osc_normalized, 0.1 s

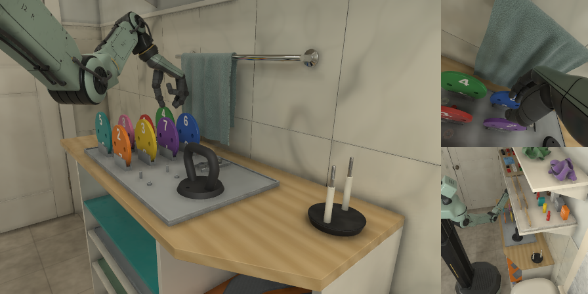R 551 563 193, -3 5 -100, 100 -8 -4, 26, tips 20 33 149, 31 79 150, 8 79 150, -13 48 79. Base. Camera 225 -427 345, 45 84 -29, 88 -47 1

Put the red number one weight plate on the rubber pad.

[-0.071, 0.160, -0.029, -0.019, -0.024, 0.086, 0.55, 0.000, 0.000, 0.000, 0.000, 0.000, 0.000, 0.000, 0.000, 0.000, 0.000, 0.000, 0.000, 0.000, 0.000, 0.000]
